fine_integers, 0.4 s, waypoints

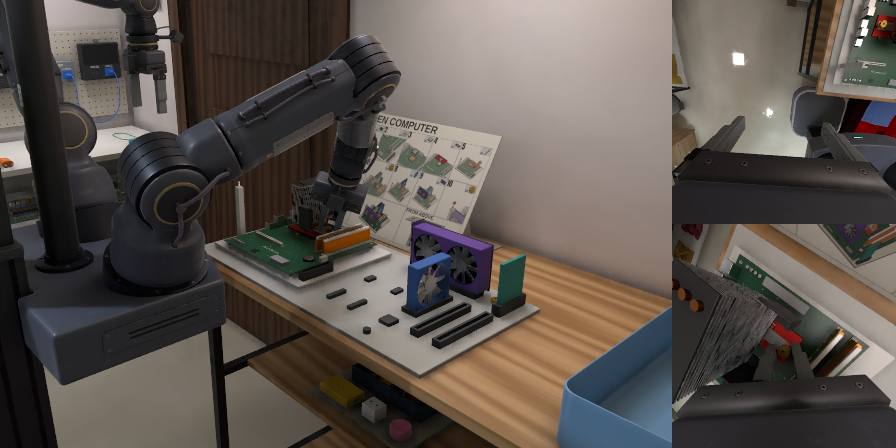R 530 -23 824, 0 37 -93, 62 -73 -29, 23. L 315 348 1073, 0 0 -100, 0 -100 0, 110. Base. Camera -345 -1014 1315, 63 70 -34, 74 -67 0
52993,-2264,82448,-26272,-9060,-1786,2263,31471,34775,107307,31411,-1,-26,11000,0,0,0

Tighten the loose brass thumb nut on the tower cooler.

53021,-2255,82437,-20492,-19816,-3942,2263,31473,34760,107300,31418,0,-14,11000,13,-14,3
